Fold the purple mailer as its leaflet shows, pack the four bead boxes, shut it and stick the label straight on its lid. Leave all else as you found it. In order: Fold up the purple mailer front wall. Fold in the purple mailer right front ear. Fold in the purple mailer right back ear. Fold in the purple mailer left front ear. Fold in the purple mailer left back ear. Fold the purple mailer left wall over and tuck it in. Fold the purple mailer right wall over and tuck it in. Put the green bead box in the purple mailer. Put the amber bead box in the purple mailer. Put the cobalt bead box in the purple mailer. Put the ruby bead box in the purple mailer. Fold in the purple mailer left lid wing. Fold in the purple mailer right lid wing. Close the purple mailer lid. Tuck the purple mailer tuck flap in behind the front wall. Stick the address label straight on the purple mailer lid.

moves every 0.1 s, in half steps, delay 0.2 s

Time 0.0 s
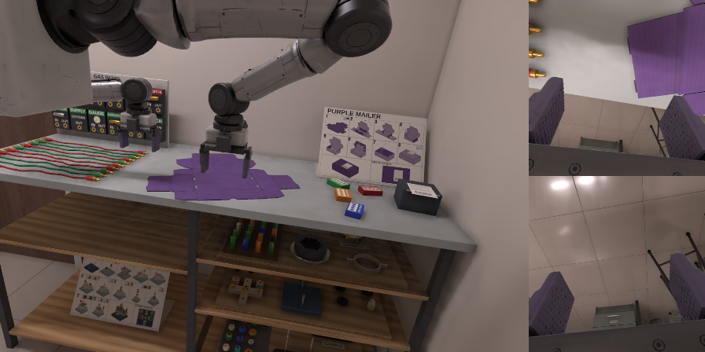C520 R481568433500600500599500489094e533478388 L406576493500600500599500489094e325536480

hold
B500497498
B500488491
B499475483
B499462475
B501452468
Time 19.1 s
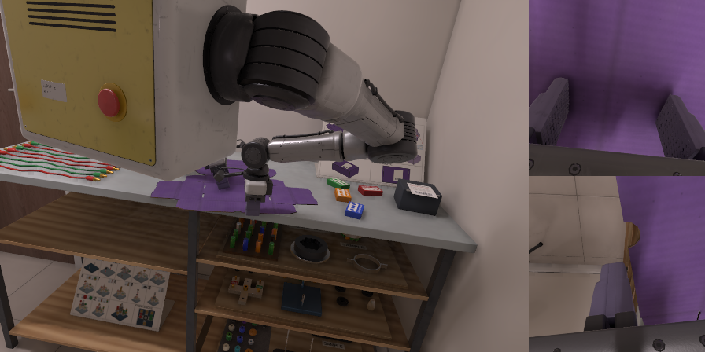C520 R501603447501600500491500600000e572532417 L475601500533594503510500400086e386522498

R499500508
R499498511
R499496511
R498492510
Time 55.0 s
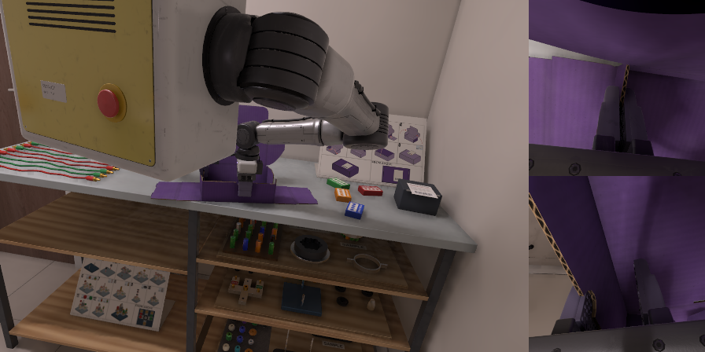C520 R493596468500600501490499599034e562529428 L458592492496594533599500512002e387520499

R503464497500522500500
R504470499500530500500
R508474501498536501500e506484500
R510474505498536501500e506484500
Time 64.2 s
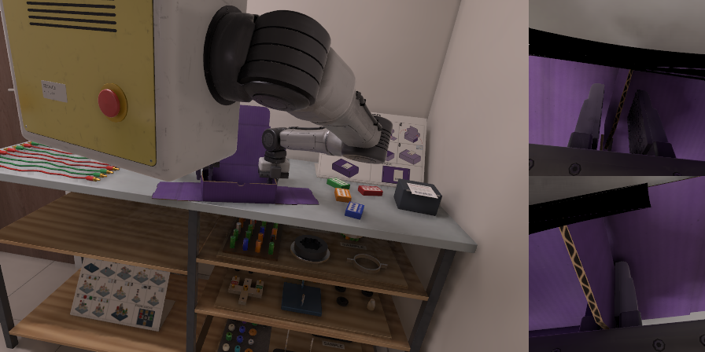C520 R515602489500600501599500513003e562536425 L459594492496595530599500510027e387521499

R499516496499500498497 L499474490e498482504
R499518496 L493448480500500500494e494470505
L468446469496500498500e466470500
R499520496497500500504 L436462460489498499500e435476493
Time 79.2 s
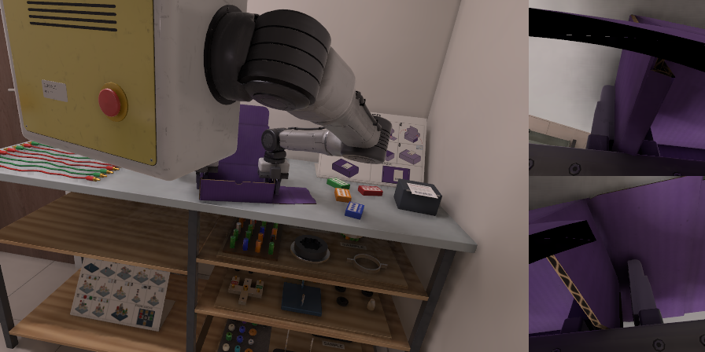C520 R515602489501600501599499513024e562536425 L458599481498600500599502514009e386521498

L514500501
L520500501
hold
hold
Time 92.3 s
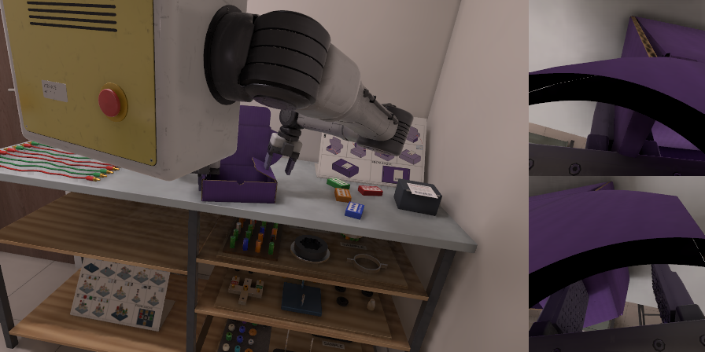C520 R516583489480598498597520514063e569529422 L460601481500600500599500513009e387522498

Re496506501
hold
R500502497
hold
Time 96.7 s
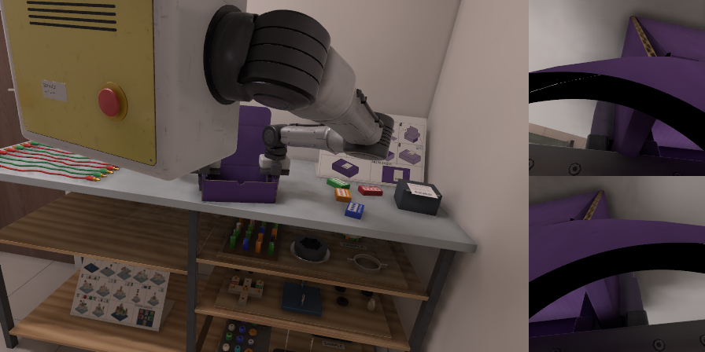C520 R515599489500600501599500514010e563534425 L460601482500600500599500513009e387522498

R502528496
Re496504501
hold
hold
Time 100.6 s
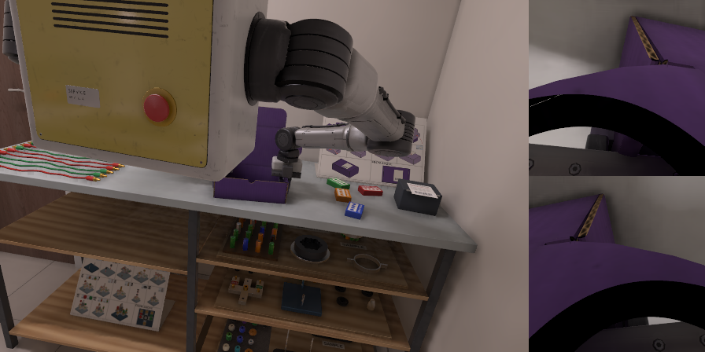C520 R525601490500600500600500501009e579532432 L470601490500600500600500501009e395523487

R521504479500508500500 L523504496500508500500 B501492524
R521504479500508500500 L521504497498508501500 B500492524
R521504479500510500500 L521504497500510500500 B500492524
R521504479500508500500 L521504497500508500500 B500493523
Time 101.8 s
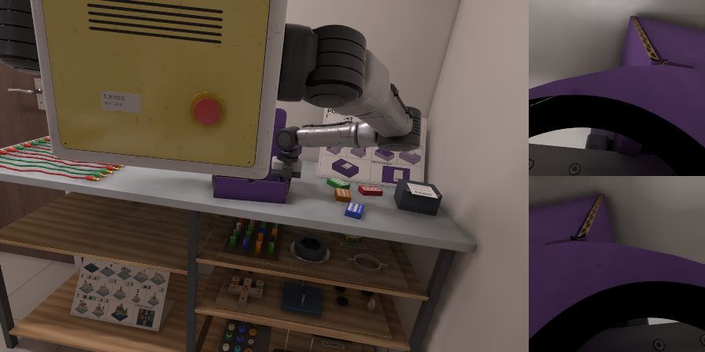C520 R525601491500600501600500501009e588531444 L470601490500600500600500501009e397523473

R512504487500506500500 L511504498498506501500 B499496513
R511504488498504501500 L511504498 B499496512
R509504489500504500500 L510504496500504500500 B500496511
R508504491 L509504498 B500497509
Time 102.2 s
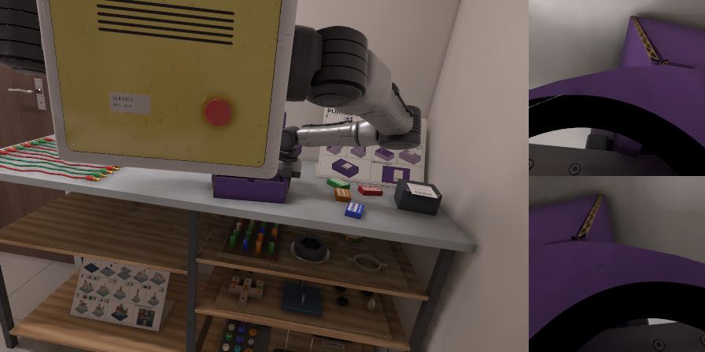C520 R525601491501600500600499501009e589531446 L470601490500600500600500501009e397524470

R506504495500502500500 L507504499500502500500 B499498507
R503504495 L504504499 B500499505
R503504495 B500499504
R500504497500500500500 L500504500500500500500
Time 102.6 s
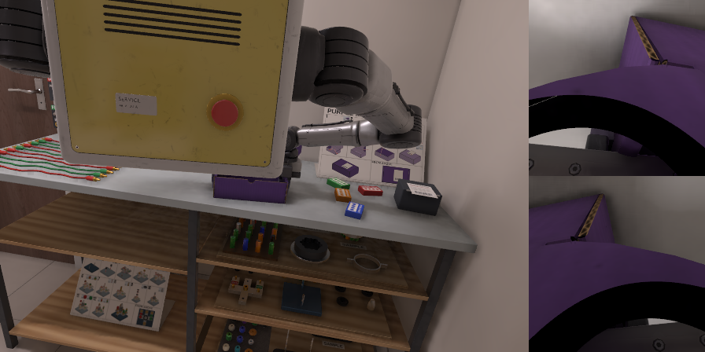C520 R525601491500600500600500501009e591530448 L470601490500600500600500501009e398524468

hold
hold
R500500500 L500500500500500500500
hold
hold
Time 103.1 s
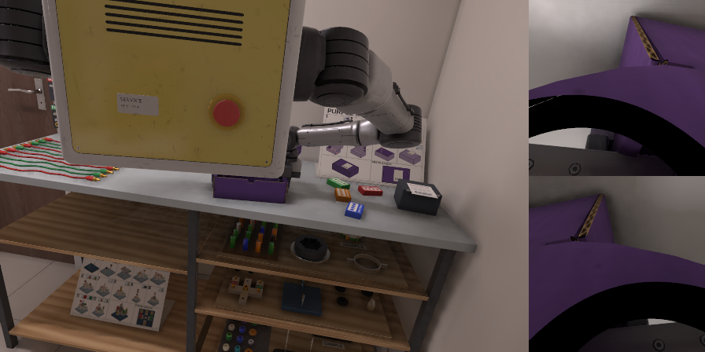C520 R525601491500600500600500501009e591530448 L470601490500600500600500501009e397524467

hold
R500500500500500500517 L500500500500500500517
hold
hold
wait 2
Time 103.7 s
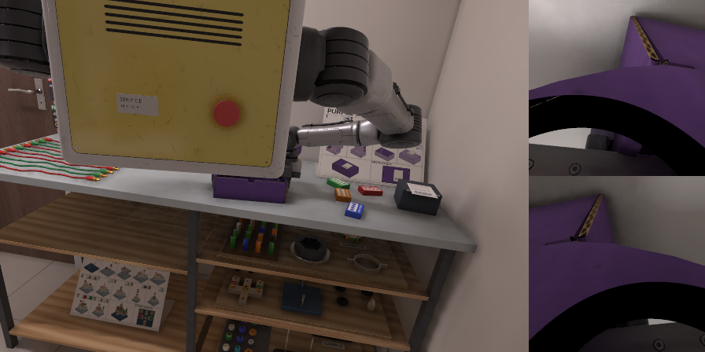C520 R525601491500600500600500501009e591530448 L470601490500600500600500501009e397524467

L499504498
R499500498 L499502498
R499474498 L499478498
R502440499500500500540 L499444498
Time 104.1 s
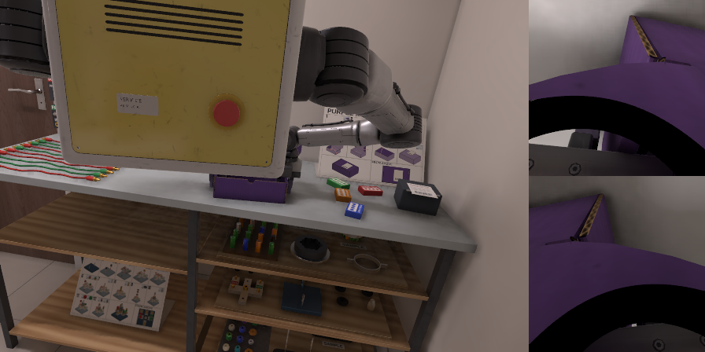C520 R525600491500600500600500501026e591530448 L470601490500600500600500501026e397524467

R514414498500500500540 L491416502
R531408497500500500540 L482406500e467440505
R550430494500512500540 L455416494500508500500e445438498
R567460492500526500540 L428434491502520499500
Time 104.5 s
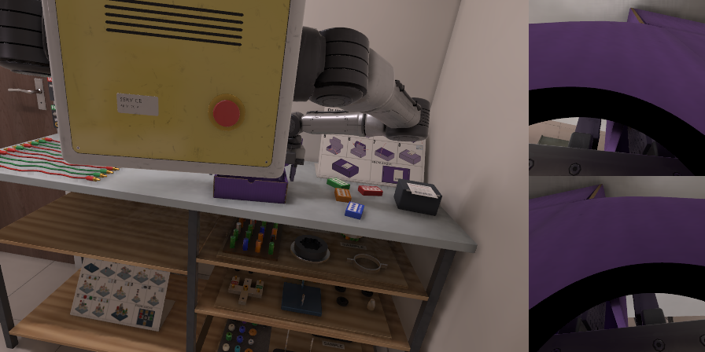C520 R527586490500600501600500501026e594525447 L469587490500600500600500501026e394518468

R574482491498534501540 L409452484503528497500
R579492490497538500540 L404466480504534499514
R578496498499538498537 L403478473506536498500
R576496508500538500500e528478462 L403488468505536496500e402480445
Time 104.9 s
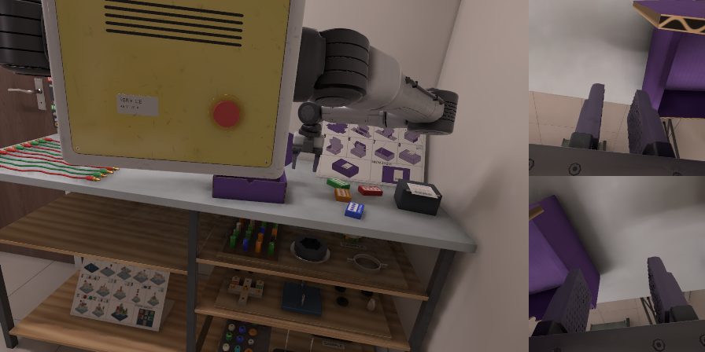C520 R542578488500600500598500481061e603519439 L452573487502600502599498485026e378507465

R571498523500538500500 L402492463503536497500e406482441
R565498541500538500500 L403492462504536499500e407488432
R554500556500538500500 L403494462504536499500e408488424
R542504564500538500500 L402494460504536499500e415490417
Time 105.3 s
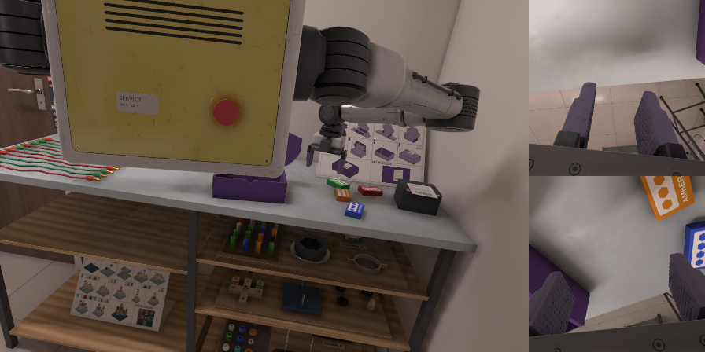C520 R558577492500600500589500454094e609514431 L431570480505600505591497458040e357502454

R536512566500536500500 L403492462505536496500e417488408
R534522566500536500500 L403494462505536496500
R531534560502538499500 L403494462504536499500
R529546554502536499500 L405494461504536499500
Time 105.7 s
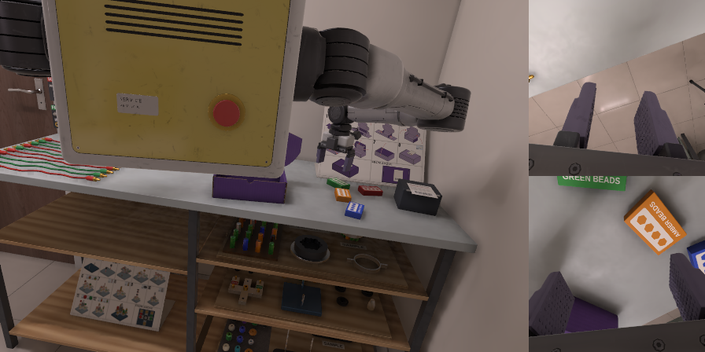C520 R568579506499600500572500430094e607516435 L410569471510599507576497435040e337500435

R524548546500524500500 L409492462505534496500
R519544537 L415494466503532497500
R511530522 L430494471504528499500
R504510507502500499500 L446496478504522499500
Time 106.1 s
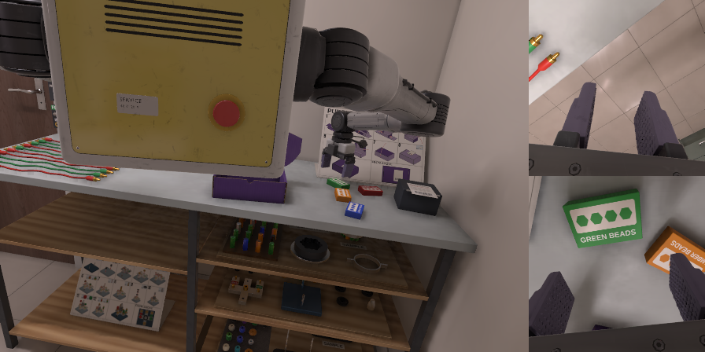C520 R574588517499600500555500416094e600521442 L389567463514599508556499417040e324500411

L468498488502512499500
L489500496
hold
hold
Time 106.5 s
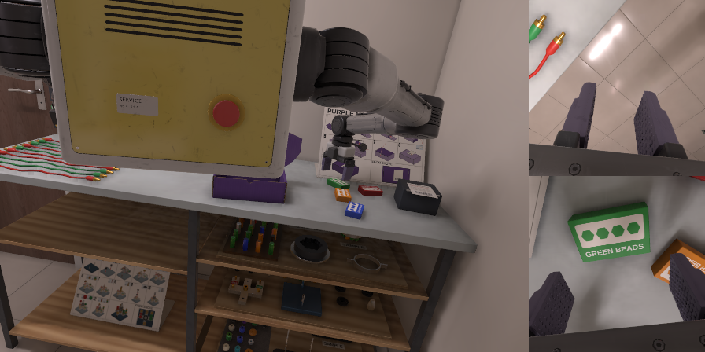C520 R575591519499600500555500416094e598522444 L379566458516598508545500411040e319501396

hold
hold
R501500502
R500500503 L501500502
R500500503
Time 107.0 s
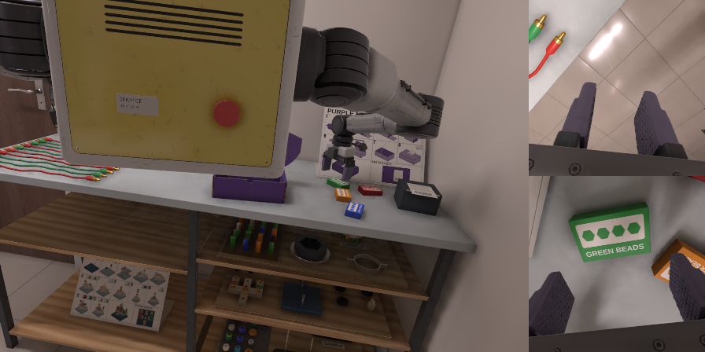C520 R575591519500600500555500416094e598522444 L379566458516598508545500411040e319501395

hold
hold
R516514510
R530528519500502500500
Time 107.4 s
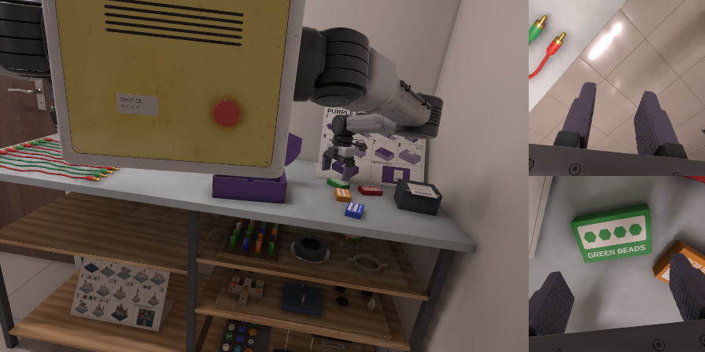C520 R575591519500600500555500416094e598523444 L379566459516598508545500411040e319501396

R527538516
R516542510
R507538505 L500500500
R503528503
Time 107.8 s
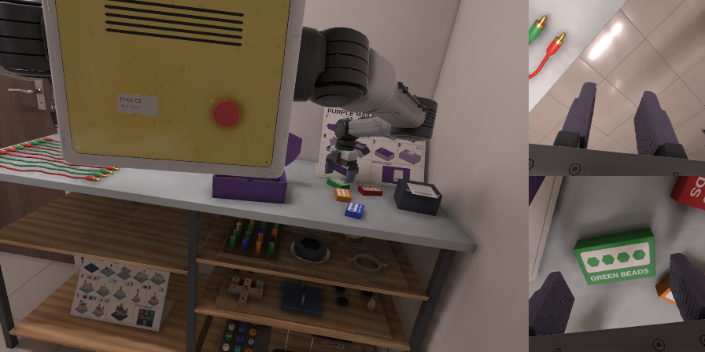C520 R579596522499600500554500416094e596525446 L379566459516598508545500411040e319501396

R501516502
hold
hold
R500498500500500500497
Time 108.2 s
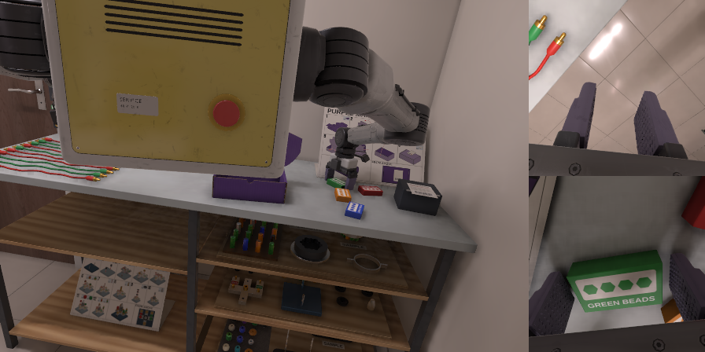C520 R580602523499600500554500416094e593528447 L379566459516598508545500411040e319501396

hold
hold
hold
R500500500500500500497
hold
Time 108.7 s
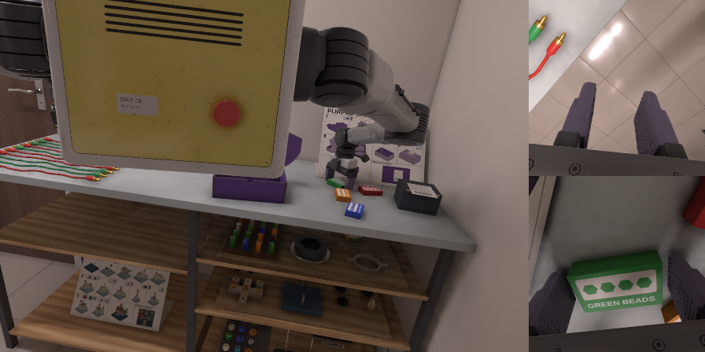C520 R580602523499600500554500416091e593528447 L379566459516598508545500411040e319501396

R500500500500500500497
hold
R500500500500500500497
hold
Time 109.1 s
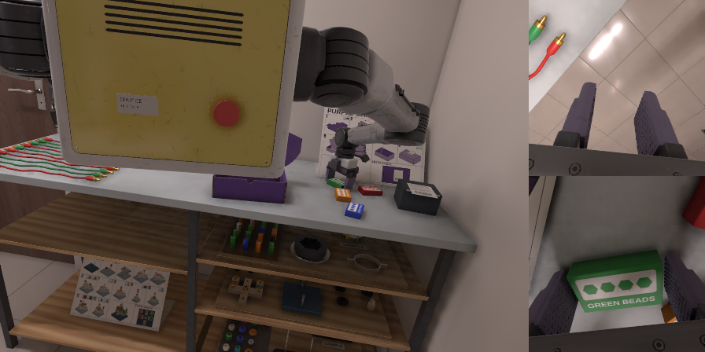C520 R580602523499600500554500416085e593528447 L379566459516598508545500411040e319501396

R500500500500500500497
hold
R500500500500500500497
hold
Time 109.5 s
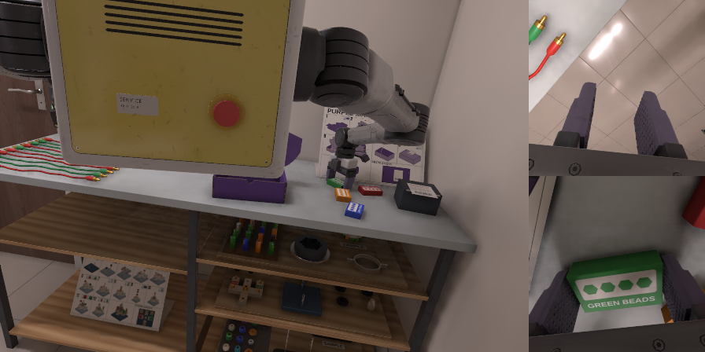C520 R580602523499600500554500416079e593528447 L379566459516598508545500411040e319501396

R500500500500500500497
hold
hold
R500500500500500500497
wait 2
R500466500
R499430498e522462492
R500406494500496500500e529452488
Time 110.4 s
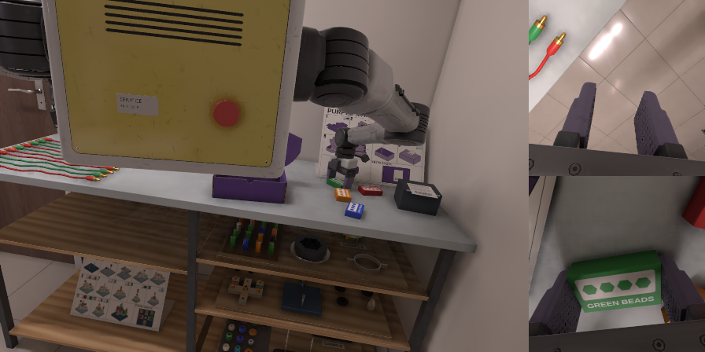C520 R580602523499600500554500416074e593528447 L379566459516598508545500411040e319501396

R496404483499490498500e533454480
R485422452499480498500
R476448423500472500500
R473474404498466501500
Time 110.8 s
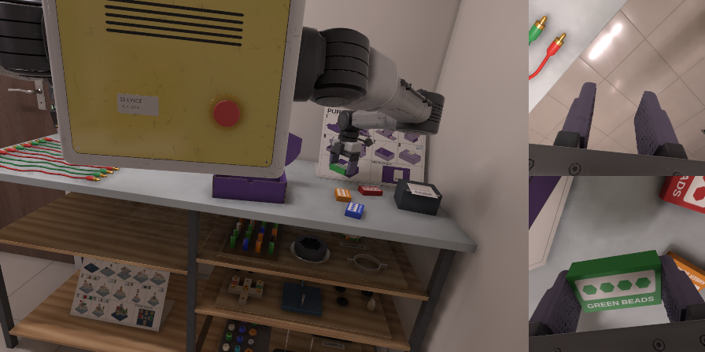C520 R580584521500600500557500418074e599519444 L379566459516598508545500411040e319501396

R468494398498464501500
R463502397498464501500
R456502400498466501500
R436502420500466500500
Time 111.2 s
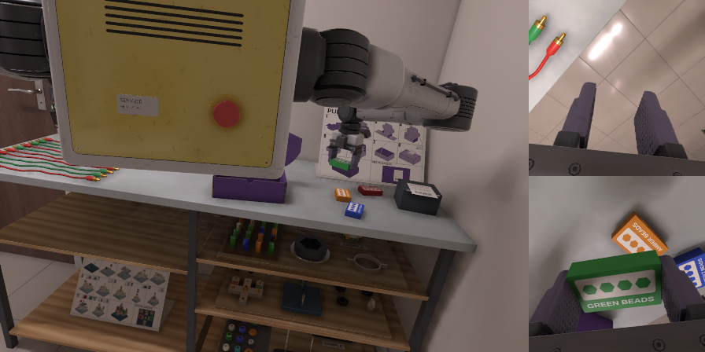C520 R574576502500600500575500434074e610514430 L379566459516598508545500411040e319501396

R414502447500464500500e495500510
R398502480498464501500
R393500505498466501500
R391500515498466501500
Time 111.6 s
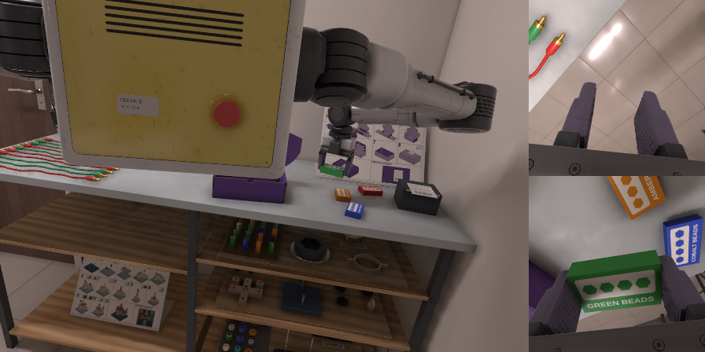C520 R560577485500600500590500456074e613513424 L379566459516598508545500411040e319501396

R390500516498466501500
R391500518500466500500
R392500516501466502500e434514573
R392500516500474500500e428516570
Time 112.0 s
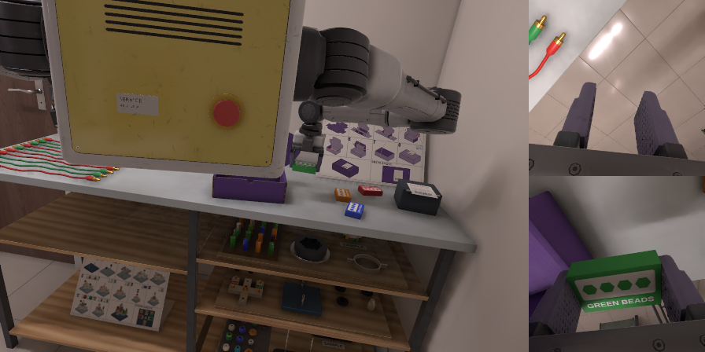C520 R537577487500600499598500481074e602519440 L379566459516598508545500411040e319501396

R392498516500486500500e420520567
R392500516500494500500e416516562
R395500517
R400502516
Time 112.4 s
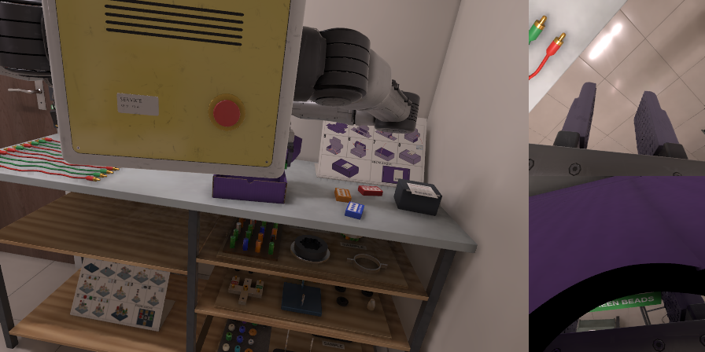C520 R513577490500600500600500500074e586523455 L379566459516598508545500411040e319501396

R408506513
R436520508
R464530505
R486522502
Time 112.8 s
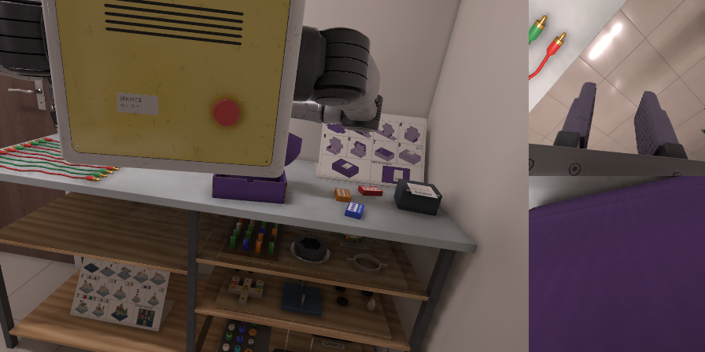C520 R491577494500600500600500501074e567526466 L379566459516598508545500411040e319500396

hold
R501500502
hold
hold
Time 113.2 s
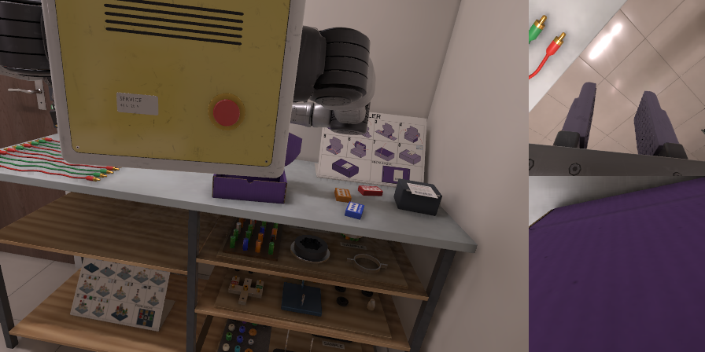C520 R486582494500600500600500501074e562529468 L379566459516598508545500411040e319500396

hold
R498532501
R497562500
R496574495e491530492
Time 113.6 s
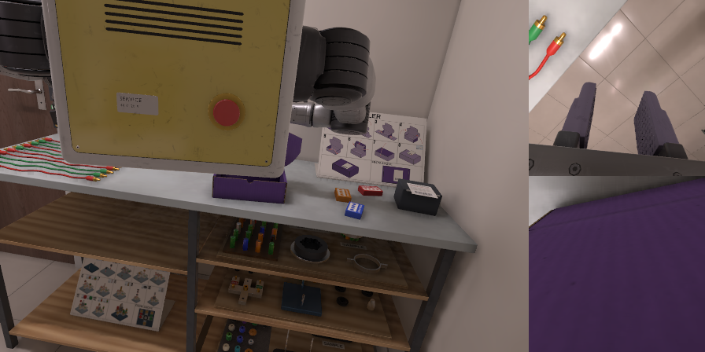C520 R486582494500600500600500501074e563529467 L379566459516598508545500411040e319500396

R499568498e492524494
R500554500
R500538500501500502508
R500520500
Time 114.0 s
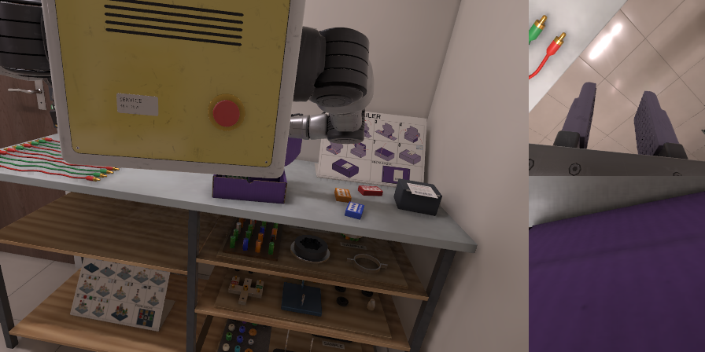C520 R485598494500600500600500501074e560535466 L379566459516598508545500411040e319501396

hold
hold
hold
hold
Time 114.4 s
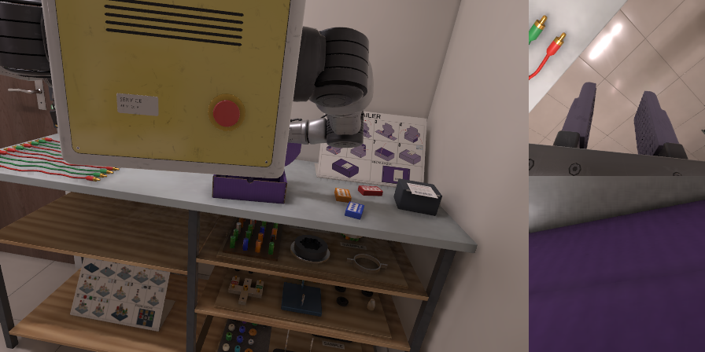C520 R485601494500600500600500501082e560538465 L379566459516598508545500411040e319501396

hold
R500500500
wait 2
R500466500
R502428499
R508404501
R520402499499500498512
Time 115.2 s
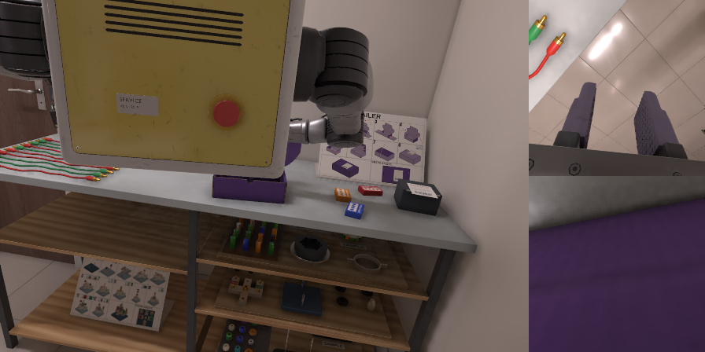C520 R485599494499600500600501501082e560537465 L379566459516598508545500411040e319501396

R549422492e550454494 L500500500
R579450487500496500500e574460475
R590478485500482500500
R583494486499468498500
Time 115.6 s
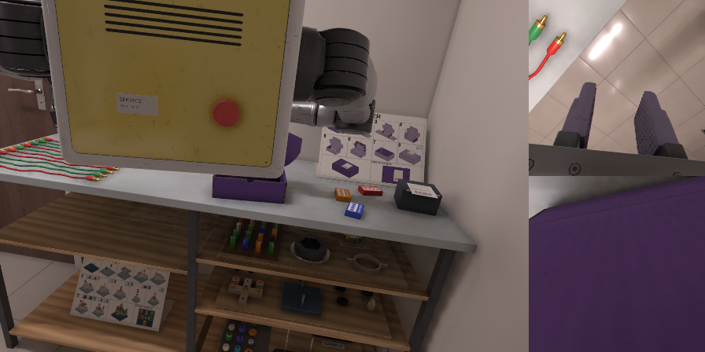C520 R491579493500600500600500501082e568527466 L379566459516598508545500411040e319501396

R579502487497462500500
R579502487498462501500
R582502487500462500500
R582502487502462499500
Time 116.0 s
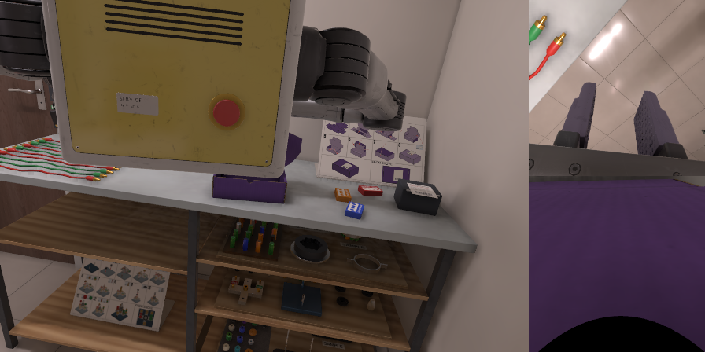C520 R509576490500600500598500521094e584522457 L379566459516598508545500411040e319501396

R579502487500462500500
R580500489500462500500
R580500489500462500500
R580502486499462498500e545474448
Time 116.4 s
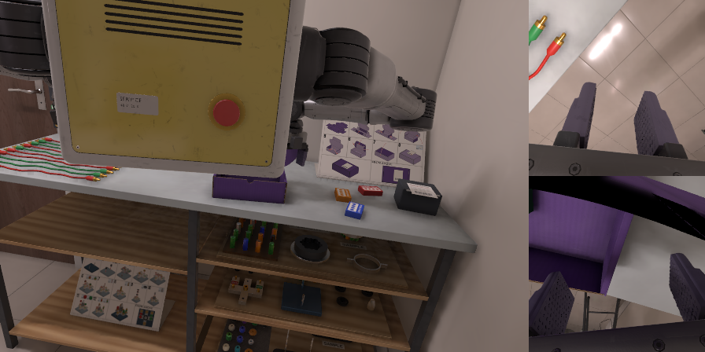C520 R527576488500600500588500548094e597519446 L379566459516598508545500411040e319500396

R580502486499462498500
R580500489500462500500
R580500489500462500500
R580500491500462500500
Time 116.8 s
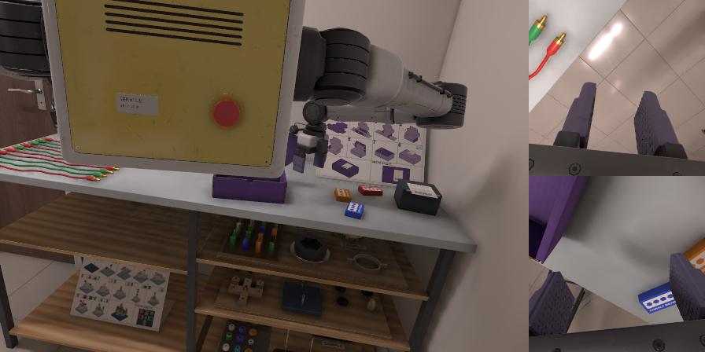C520 R545577485500600500570500571094e607514434 L379566459516598508545500411040e319501396

R580500497500462500500
R579502506500462500500
R571512523502462499500
R560524538502462499500
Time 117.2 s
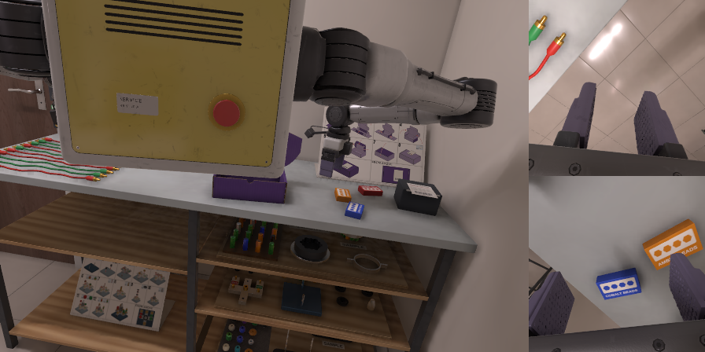C520 R563577483499600500547501588094e614510423 L379566459516598508545500411040e319501396

R549540542500466500500
R544550539500474500500
R537550534502484499500
R528542526
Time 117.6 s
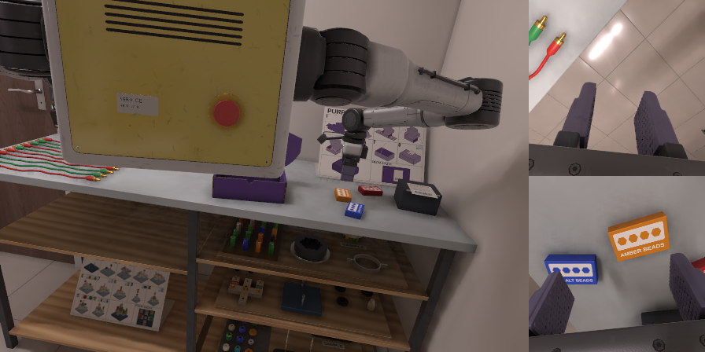C520 R576582490499600500521500598094e614511422 L379566459516598508545500411040e319501396

R516524515
R504508505
hold
hold
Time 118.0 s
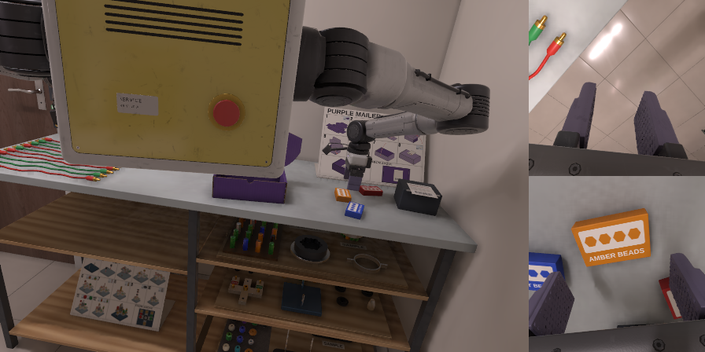C520 R583590495500600500514500599094e612514425 L379566459516598508545500411040e319501396

R484514503e493500514
R470530505500498500500
R473538505
R486542502500498500500
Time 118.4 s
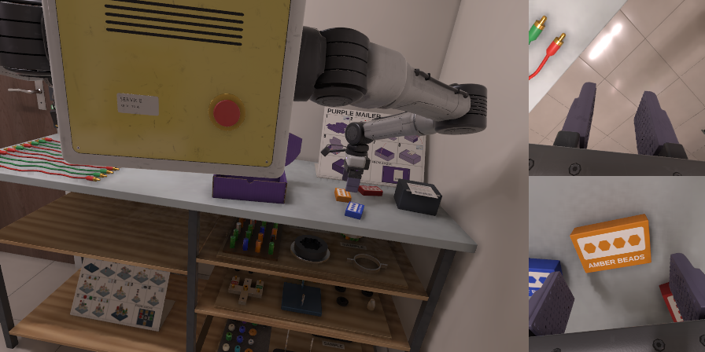C520 R581593496500600500513500599094e612514426 L379566459516598508545500411040e319501396

R494536500
R497526500
R498514501
hold
